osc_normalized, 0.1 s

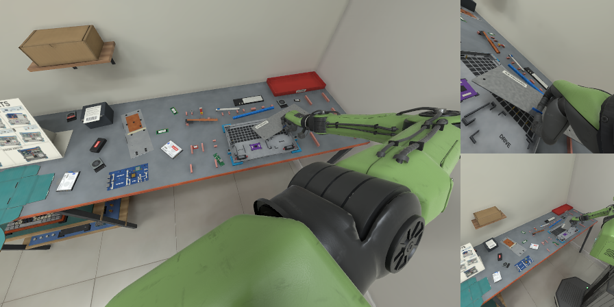R 407 -553 68, 21 -7 -98, 98 -7 21, 0, tips 17 41 106, 19 53 109, 7 45 63, -10 44 56. Base. Camera 108 -37 687, 44 -27 -86, -53 -85 0

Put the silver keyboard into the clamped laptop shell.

[0.026, 0.037, 0.005, -0.009, -0.023, -0.059, 1.00, 0.000, 0.000, 0.000, 0.000, 0.000, 0.000, 0.000, 0.000, 0.000, 0.000, 0.000, 0.000, 0.000, 0.000, 0.000]
